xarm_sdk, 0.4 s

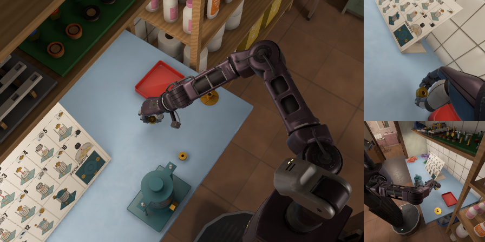R 559 -120 70, -1 0 -100, 88 47 -1, 21, tips 13 23 104, 20 56 105, 5 57 105, -8 36 47, -18 35 43. Base. Camera 160 277 1305, 24 -33 -91, -81 -59 1
arm.set_servo_cartesian([559.0, -119.8, 69.7, -179.7, -0.3, 117.8])
arm.set_gripper_position(221)
arm.move_thumb(13.1, 22.9, 104.3)
arm.move_index(19.8, 55.7, 105.0)
arm.move_middle(5.2, 57.2, 105.3)
arm.move_ring(-8.3, 35.6, 47.3)
arm.move_little(-18.2, 34.9, 42.9)
base.move(0.0, 0.0, 0.0)

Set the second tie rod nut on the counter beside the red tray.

arm.set_servo_cartesian([578.8, -149.9, 31.2, -179.9, 0.1, 104.0])
arm.set_gripper_position(67)
arm.move_thumb(13.4, 35.6, 100.7)
arm.move_index(18.8, 50.4, 103.7)
arm.move_middle(5.1, 50.9, 103.0)
arm.move_ring(-8.4, 35.3, 47.5)
arm.move_little(-17.9, 34.9, 42.8)
